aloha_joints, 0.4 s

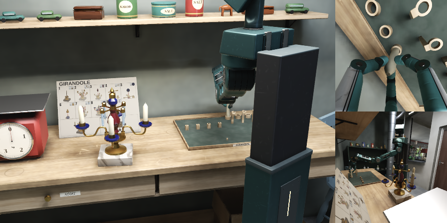R joints 39 56 50 -35 -69 -127, 545 -469 99, 11 -18 -98, -2 98 -19, 15, tips 0 -15 152, 14 8 152, -14 8 152. Torso joints 656. Base. Camera -774 999 761, 74 -58 -34, -62 -78 -1
[0.686, 0.984, 0.878, -0.609, -1.201, -2.218, 0.10, 0.000, -0.015, 0.152, 0.014, 0.008, 0.152, -0.014, 0.008, 0.152, 0.656, 0.000, 0.000, 0.000]

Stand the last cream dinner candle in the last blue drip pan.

[0.601, 1.058, 0.947, -0.579, -1.358, -2.298, 0.00, 0.000, -0.003, 0.146, -0.002, -0.002, 0.143, 0.002, -0.001, 0.143, 0.656, 0.000, 0.000, 0.000]
